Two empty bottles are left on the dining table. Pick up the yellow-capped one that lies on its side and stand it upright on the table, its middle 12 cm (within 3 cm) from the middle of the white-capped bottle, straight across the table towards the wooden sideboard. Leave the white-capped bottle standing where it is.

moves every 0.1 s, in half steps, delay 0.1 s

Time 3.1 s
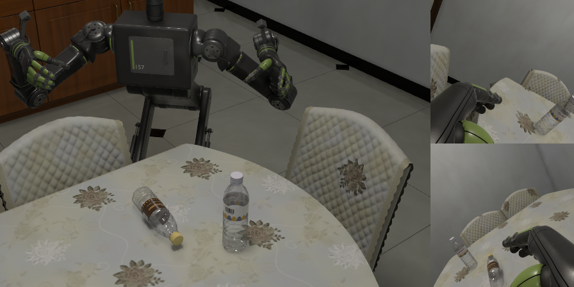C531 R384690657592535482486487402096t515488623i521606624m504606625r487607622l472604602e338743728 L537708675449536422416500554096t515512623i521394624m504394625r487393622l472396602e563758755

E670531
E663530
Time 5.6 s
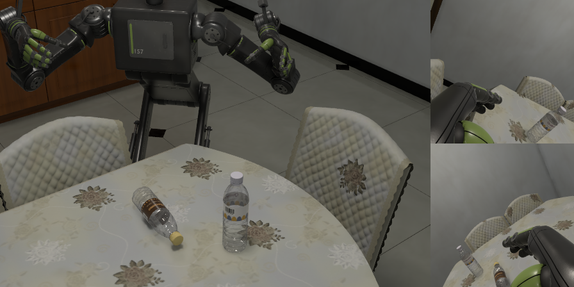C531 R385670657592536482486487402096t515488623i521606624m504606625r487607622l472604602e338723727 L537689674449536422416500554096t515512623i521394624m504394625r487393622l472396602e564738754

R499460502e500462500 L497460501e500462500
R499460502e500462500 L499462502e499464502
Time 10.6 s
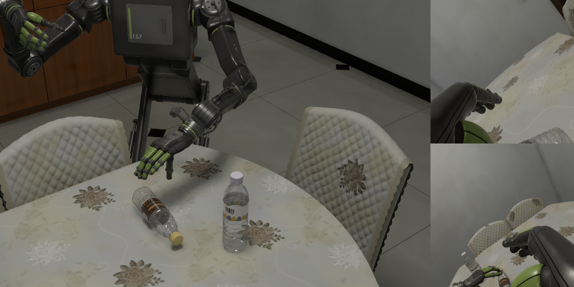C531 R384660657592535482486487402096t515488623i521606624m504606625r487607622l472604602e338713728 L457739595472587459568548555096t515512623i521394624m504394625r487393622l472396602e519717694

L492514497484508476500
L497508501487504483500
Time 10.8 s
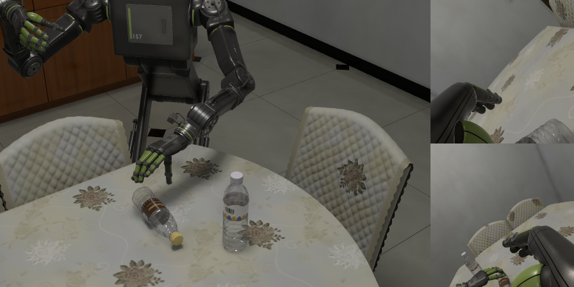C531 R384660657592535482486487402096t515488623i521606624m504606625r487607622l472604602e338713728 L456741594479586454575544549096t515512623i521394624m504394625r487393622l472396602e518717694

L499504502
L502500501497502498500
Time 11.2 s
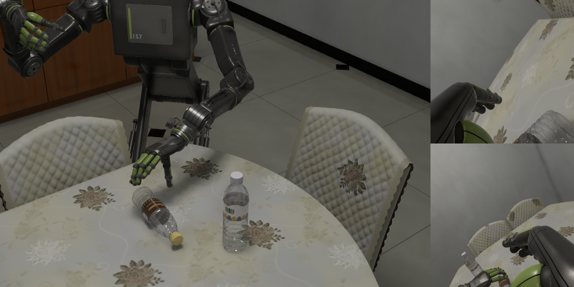C531 R384660657592535482486487402096t515488623i521606624m504606625r487607622l472604602e338713728 L455742594483585450579542545096t515512623i521394624m504394625r487393622l472396602e518717694

hold
hold
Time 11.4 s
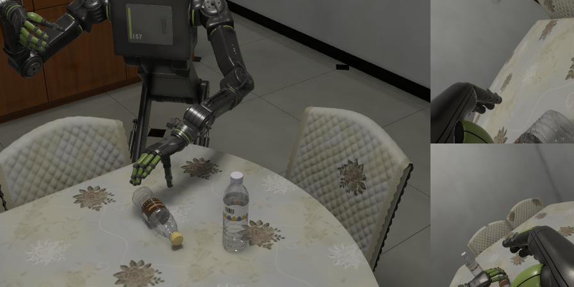C531 R384660657592535482486487402096t515488623i521606624m504606625r487607622l472604602e338713728 L455742594483585450578542546096t515512623i521394624m504394625r487393622l472396602e518717694

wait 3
L502496504
hold
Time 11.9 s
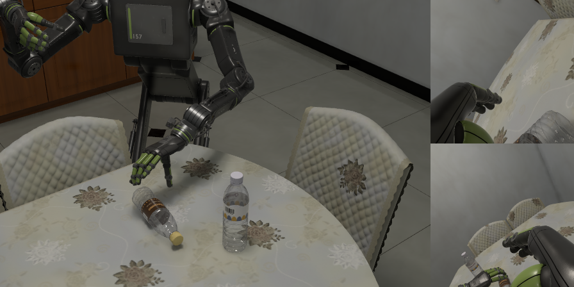C531 R384660657592535482486487402096t515488623i521606624m504606625r487607622l472604602e338713728 L455742594483585450578542546096t515512623i521394624m504394625r487393622l472396602e518717694

hold
hold
L495528497t500491501i500509501m500509500r500510500l500507504
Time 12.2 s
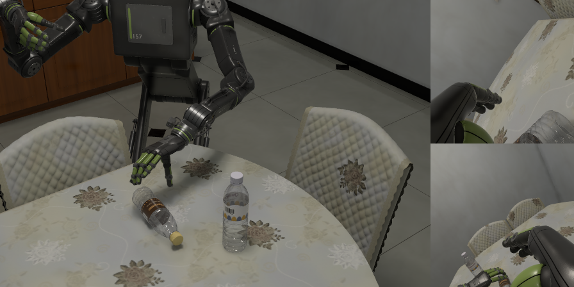C531 R384660657592535482486487402096t515488623i521606624m504606625r487607622l472604602e338713728 L456742594483585450578542546096t515512623i521394624m504394625r487393622l472396602e518717694

L489558491t500489501i500512501m500512500r500512500l500509505
L489566488t500487501i500513501m500512500r500512500l501509504
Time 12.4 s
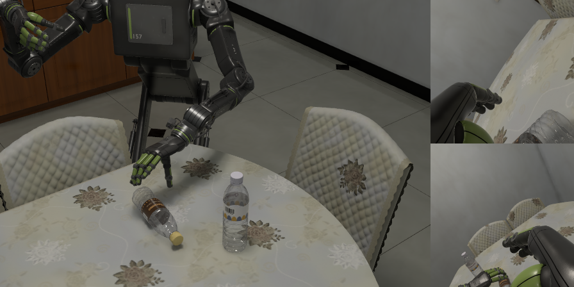C531 R384660657592535482486487402096t515488623i521606624m504606625r487607622l472604602e338713728 L455747593483585451578542546093t515507624i521400626m504399625r488399622l472399604e515719694

L493556489500498500500t500488500i500511500m500512500r500512500l501510504
L496540495t500488500i500511500m500512500r500512500l500508503
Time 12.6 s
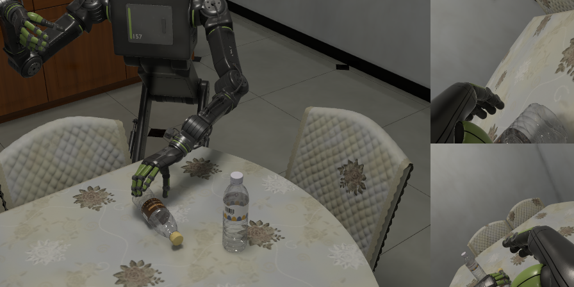C531 R384660657592535482486487402096t515488623i521606624m504606625r487607622l472604602e338713728 L453754591483585450578542546077t515499624i521408626m504406625r488406622l472405607e510720694

L498524499t500488500i500510500m500512500r500512500l500516502
L500508500500500500500t500488500i500511500m500512500r500512500
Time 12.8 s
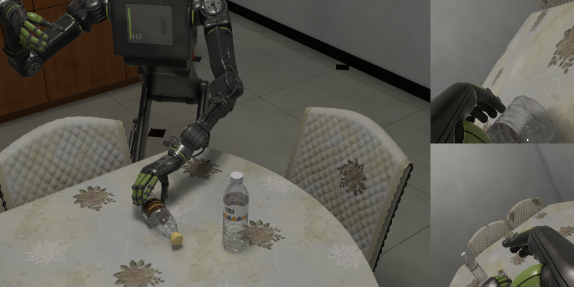C531 R384660657592535482486487402096t515488623i521606624m504606625r487607622l472604602e338713728 L453758591483585450578542546062t515492624i521415626m504415625r488415622l472411609e508721694

Lt500498500i500501500m500499500r500504500l500504499
Lt501493500i500501500m500499500
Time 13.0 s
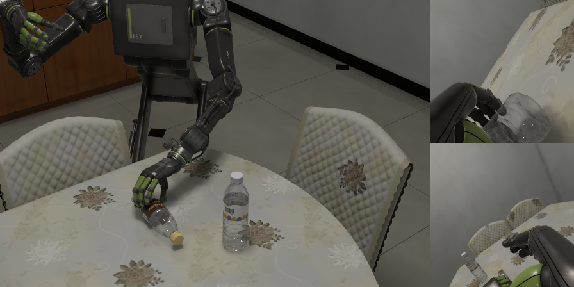C531 R384660657592535482486487402096t515488623i521606624m504606625r487607622l472604602e338713728 L453758590483585450578542546057t515490625i521418626m504418626r487421622l473422610e508720693

L503500502t501488499i500502499m500499499
Li500504499m500502499r500501500
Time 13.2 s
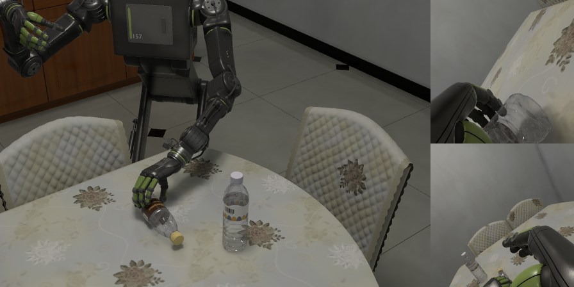C531 R384660657592535482486487402096t515488623i521606624m504606625r487607622l472604602e338713728 L453758590483585451578542546058t515489625i521417626m504416626r487419622l472419609e508720693

Lt500489499i500508499m500505499l500502500
Lt500489499i500509500m500506500
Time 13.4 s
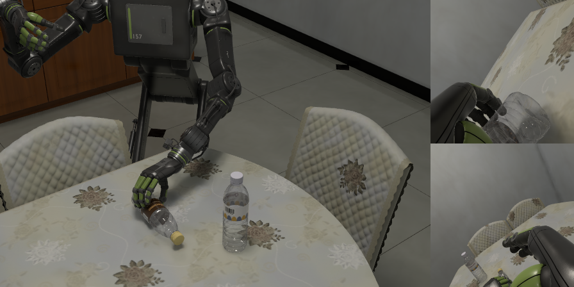C531 R384660657592535482486487402096t515488623i521606624m504606625r487607622l472604602e338713728 L453759590483585451578542546056t516487624i521417625m504416625r487419622l472419609e508720693

Ll500503500
L501494503r500502500
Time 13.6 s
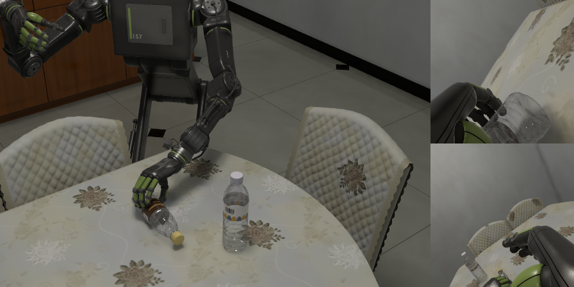C531 R384660657592535482486487402096t515488623i521606624m504606625r487607622l472604602e338713728 L453759590483585451578542546055t515488624i521418625m504417625r487419622l472421609e508720693

L501476513500498500500
L500460526499494502500
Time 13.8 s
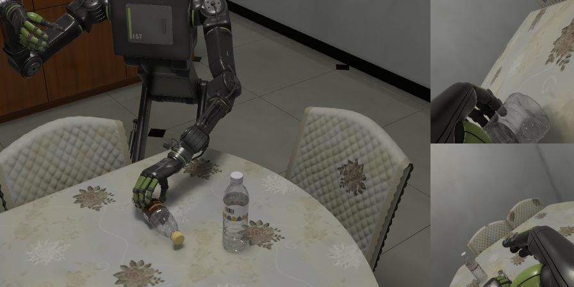C531 R384660657592535482486487402096t515488623i521606624m504606625r487607622l472604602e338713728 L453758591484585451578542547054t515488624i521418625m504418625r487420622l472422609e510721694

L504462547499488502500
L503472566500484500500
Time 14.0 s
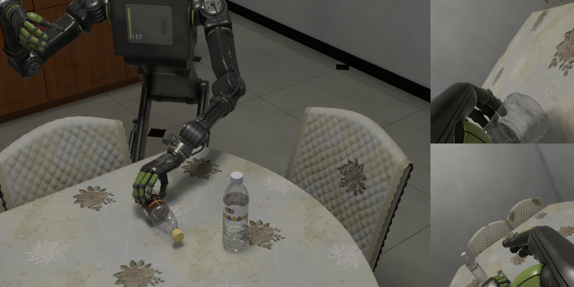C531 R384660657592535482486487402096t515488623i521606624m504606625r487607622l472604602e338713728 L453753594485585450576542549054t515487624i521419625m504418626r487421622l472422609e517722696

L500488578500482500500t500489499r500502500
L500504583499480502500
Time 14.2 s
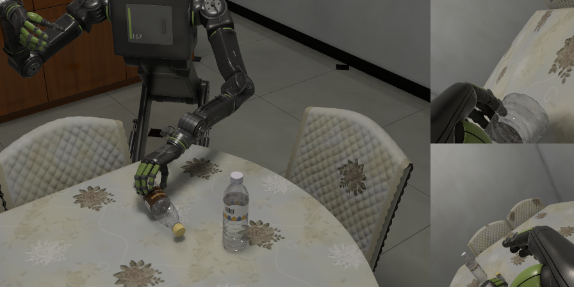C531 R384660657592535482486487402096t515488623i521606624m504606625r487607622l472604602e338713728 L454751602489585449573542554054t515487624i521419626m504419626r487421622l472422609e523727701

L503516570499484502500
L502522549500490500500
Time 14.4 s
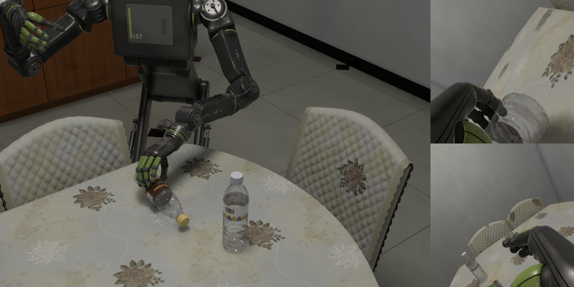C531 R384660657592535482486487402096t515488623i521606624m504606625r487607622l472604602e338713728 L454753611492585448569543559054t515487624i521419626m504419626r487422622l472422609e525733708

L502524527
L500520512500498500500
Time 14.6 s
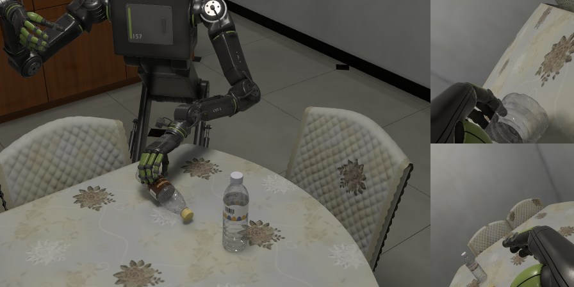C531 R384660657592535482486487402096t515488623i521606624m504606625r487607622l472604602e338713728 L454756615494585448567542561054t515487624i521419626m504419626r487422622l472422609e525736710

L500512504
hold
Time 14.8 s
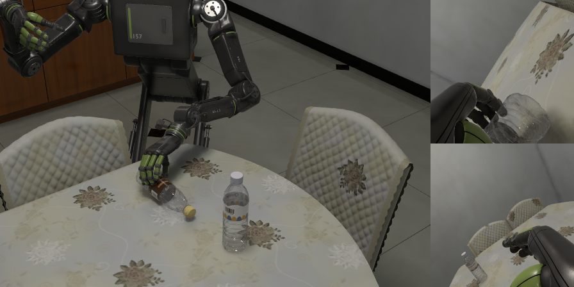C531 R384660657592535482486487402096t515488623i521606624m504606625r487607622l472604602e338713728 L454758616494585448567543561054t515487624i521419626m504419625r487422622l472422609e525737711

hold
Li499506499
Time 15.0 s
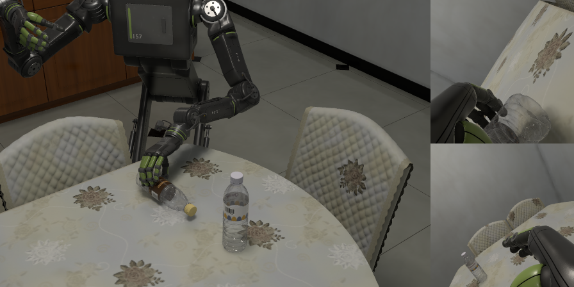C531 R384660657592535482486487402096t515488623i521606624m504606625r487607622l472604602e338713728 L454758616494585448567543561054t515488624i521419625m504419625r487421622l472422609e525737711

Lt500495500i500503500m500501500r500501500
L502498501t500501500i500499500m500499500r500499500
L502496501502500501500t500502500i500498500m500498500r500497500l500497500
Lt500504500i500496500m500496500r500495500l500495500
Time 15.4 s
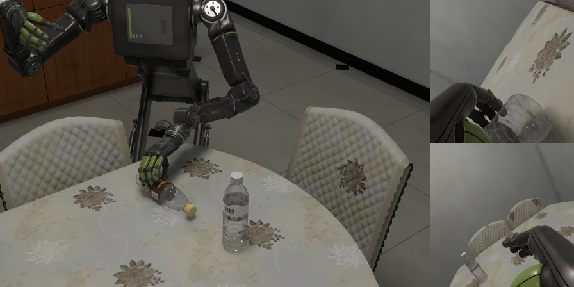C531 R384660657592535482486487402096t515488623i521606624m504606625r487607622l472604602e338713728 L454758616494585448567542561057t514489624i521417626m504417625r487420622l472421609e525737711

L502494501t500511500i500488500m500488500r500486500l500485499
L501492503t501522499i500482500m500478500r500478500l500480495
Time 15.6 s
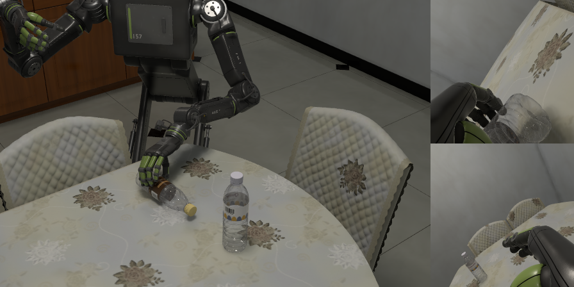C531 R384660657592535482486487402096t515488623i521606624m504606625r487607622l472604602e338713728 L454758616494585448567542561065t514493625i521413626m504413625r487415622l472414609e525737711

L501480506t501520498i500484499m500480500r500478500l500483494
L506470506r500487499l500489495
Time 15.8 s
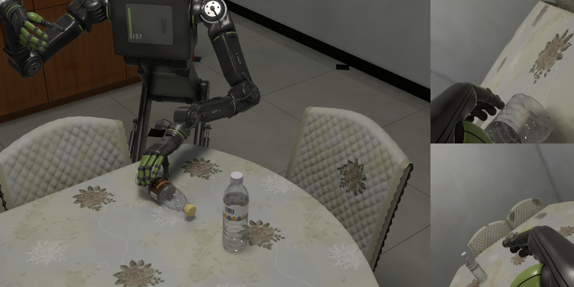C531 R384660657592535482486487402096t515488623i521606624m504606625r487607622l472604602e338713728 L455756616494585448567542561096t515509624i521399626m504397626r487398622l472402606e525736711

L514456500507504507500t500503499i500495498
L523450493517510515500
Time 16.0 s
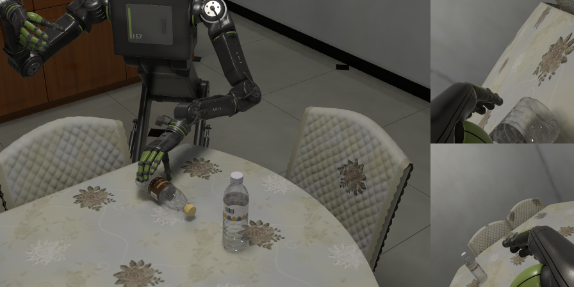C531 R384660657592535482486487402096t515488623i521606624m504606625r487607622l472604602e338713728 L456752616491586450567542562096t515512623i521397625m504393626r487394622l472398603e527734709

L532454482521514520500
L537466476524514522500e521454473
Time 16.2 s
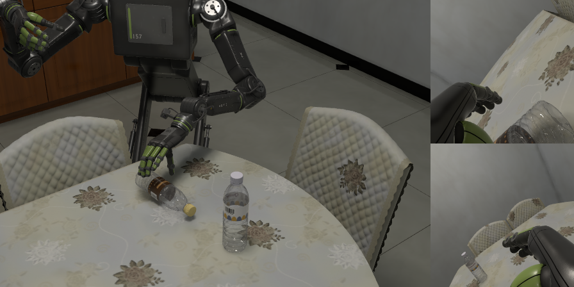C531 R384660657592535482486487402096t515488623i521606624m504606625r487607622l472604602e338713728 L458747615483589458567542561096t515512623i522394624m504393626r487393621l472397603e531728706

L543472466524514522500e505460473
R501498503 L545476462523514524500
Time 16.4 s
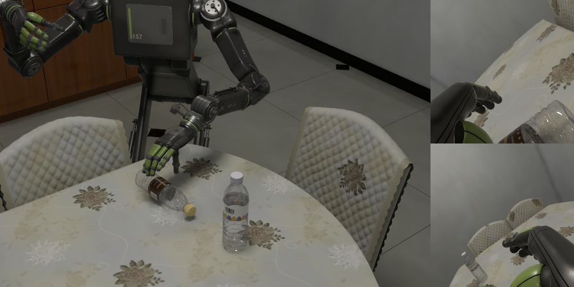C531 R384660657592535482486487402096t515488623i521606624m504606625r487607622l472604602e338713728 L463745611474591468567541562096t515512623i522394624m504393626r487393621l472397603e532724703

L539480468519512519500
L527488477511508512500
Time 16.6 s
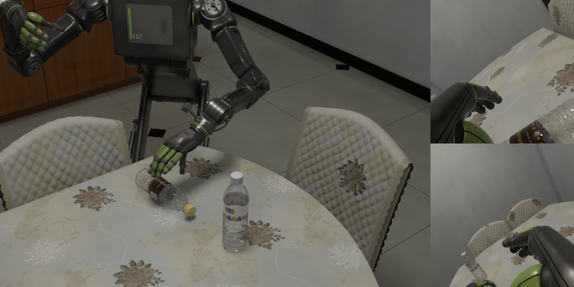C531 R384660657592535482486487402096t515488623i521606624m504606625r487607622l472604602e338713728 L467743607466591476567541562096t515512623i522394624m504393626r487393621l472397603e530721700

L512492489506504506500
hold
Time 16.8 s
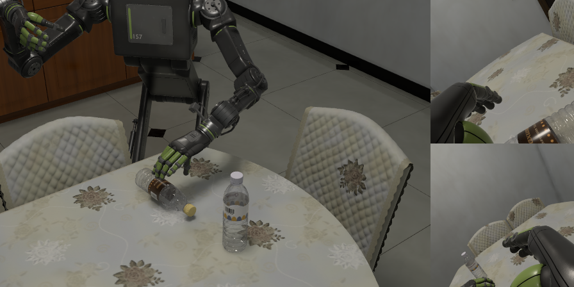C531 R384660657592535482486487402096t515488623i521606624m504606625r487607622l472604602e338713728 L468742606463590479567542562096t515512623i522394624m504393626r487393621l472397603e529719699

L501498503
hold
hold
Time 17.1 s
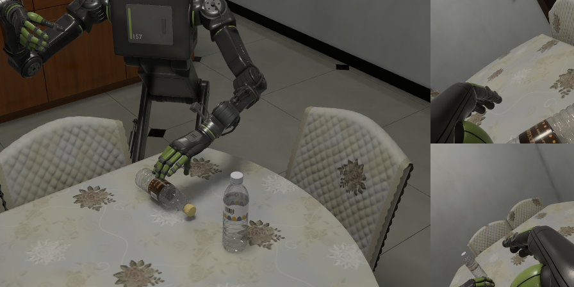C531 R384660657592535482486487402096t515488623i521606624m504606625r487607622l472604602e338713728 L469742606463590479567542562096t515512623i522394624m504393626r487393621l472397603e529719699

hold
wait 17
L499502502t500498501i500502501m500502500r500502500l500501501
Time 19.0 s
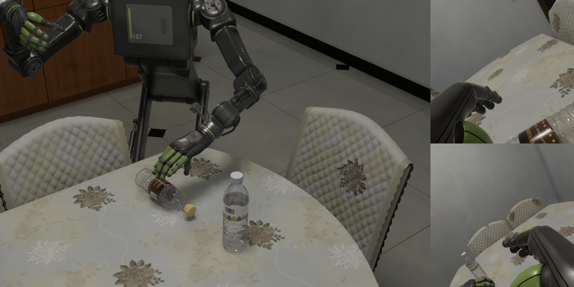C531 R384660657592535482486487402096t515488623i521606624m504606625r487607622l472604602e338713728 L469742606463591479567542562096t515512623i522394624m504393626r487393621l472397603e529719699

L492528497497500501500t500483502i499518502m500512500r500513500l500510505
L484556495497502501500i499517502
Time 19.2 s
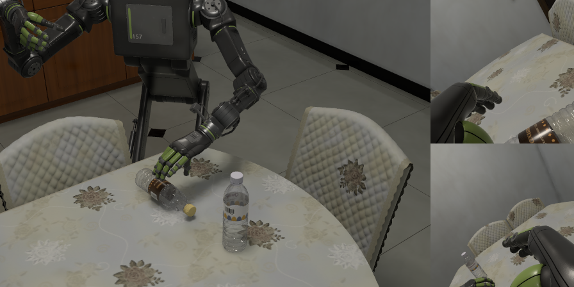C531 R384660657592535482486487402096t515488623i521606624m504606625r487607622l472604602e338713728 L468745605463590478567542561096t515509624i521399625m504397626r487398622l472400605e528720699

L483564494498502499500t500488500i500513500m500511499r500512500l500509504
L487556494i500510500m500512500r500512500l500511502
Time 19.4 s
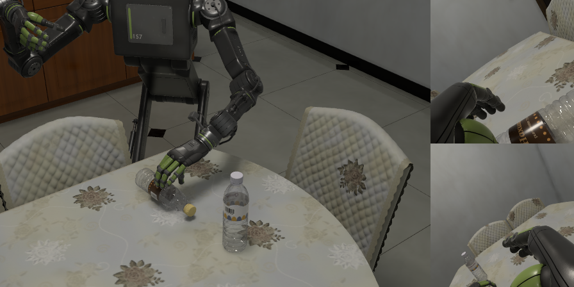C531 R384660657592535482486487402096t515488623i521606624m504606625r487607622l472604602e338713728 L466752604463590478568542560074t515497626i521411626m504405625r487407621l472407608e524723699

L492540497t500500498i500510500m500512500r500513500l500511501
L496522500t500498498i500511500m500512500r500512500l500512500
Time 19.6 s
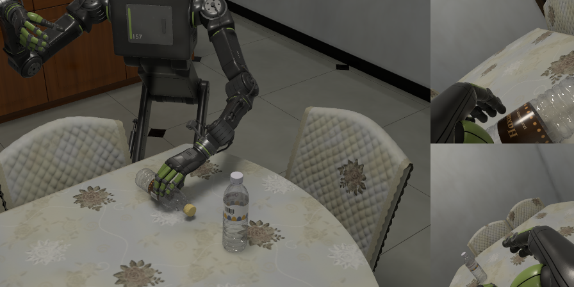C531 R384660657592535482486487402096t515488623i521606624m504606625r487607622l472604602e338713728 L465757604463590478567542560065t515496625i521418626m504413625r487415621l472416609e521724699

L499508502t500490500i500504500m500511500r500505500l500504500
Lt500488500i500497500m500505500r500505500l500504500
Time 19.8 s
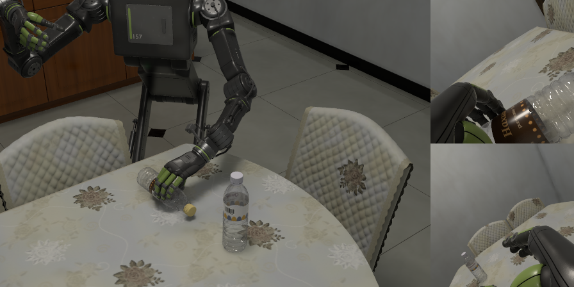C531 R384660657592535482486487402096t515488623i521606624m504606625r487607622l472604602e338713728 L464759604463590478567542560058t515494624i521421626m504420625r487420622l472421609e521725699

Lt500501500r500504500
Lt500497500i500506499r500501500l500504500
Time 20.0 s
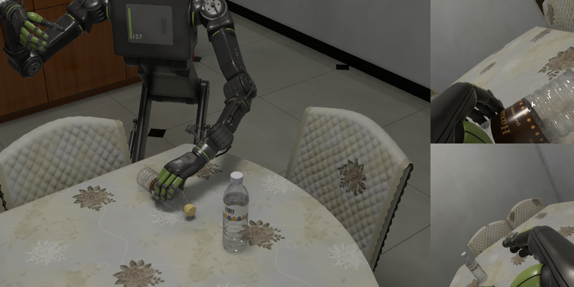C531 R384660657592535482486487402096t515488623i521606624m504606625r487607622l472604602e338713728 L464759604463590478567542560058t516492625i521418626m504420626r487421622l472422609e521725699

Lt499493500i500508499m500503499r501502500
Lt500487499i500509499m500503499
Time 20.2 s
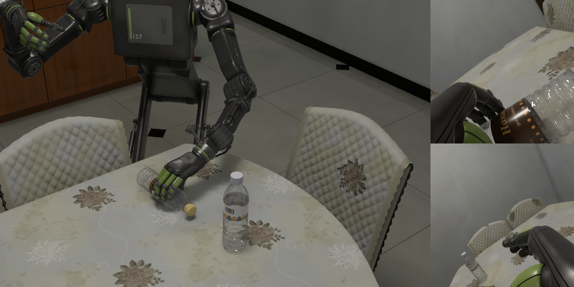C531 R384660657592535482486487402096t515488623i521606624m504606625r487607622l472604602e338713728 L464759604463590478567542560057t515493624i521422625m504421625r487421622l472424609e521725699

Li500506499
Lt500487499i500507499m500504499l500501500
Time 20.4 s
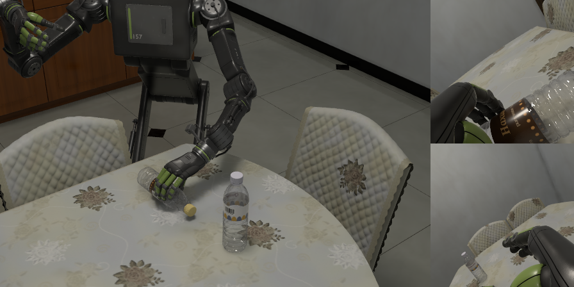C531 R384660657592535482486487402096t515488623i521606624m504606625r487607622l472604602e338713728 L464759604463590478567542560055t515491624i521422625m504421625r488421622l472425609e521725699

Lt500489500r500502500
Ll500501500
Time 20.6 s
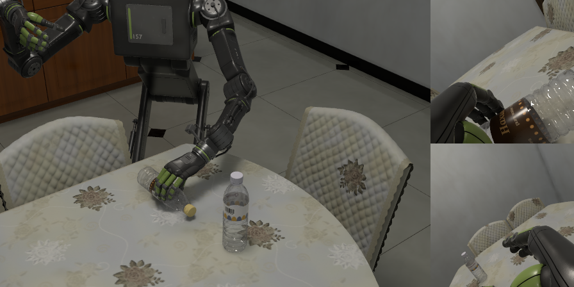C531 R384660657592535482486487402096t515488623i521606624m504606625r487607622l472604602e338713728 L465759604463590478567542560054t515491624i521422625m504422625r488422622l472425609e521725699

hold
L502488501
